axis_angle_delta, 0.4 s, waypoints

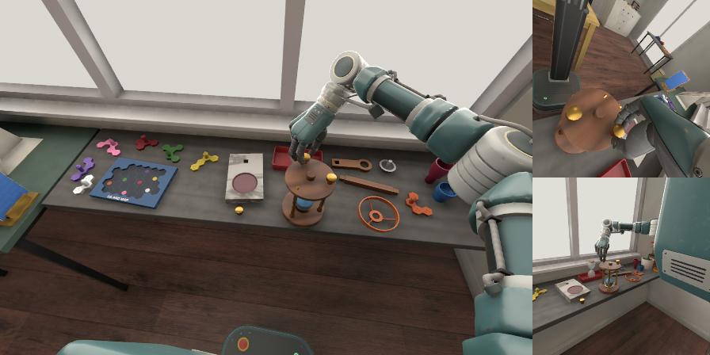R 556 -19 203, 1 1 -100, -69 72 0, 19, tips 15 29 124, 24 63 125, 6 62 125, -10 43 56, -22 42 51. Base. Camera 128 11 661, 59 11 -80, 18 -98 0

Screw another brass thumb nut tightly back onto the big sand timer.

position: 0.1 -0.3 -0.2; rotation: 0.01 0.01 -1.00 43.6; gripper: 0.4; thumb: 0.1 1.1 -0.3; index: -0.1 -0.7 -0.2; middle: 0.1 -0.4 -0.2; ring: 0.0 0.0 0.0; little: 0.0 0.0 0.0
base: 0.0 0.0 0.0
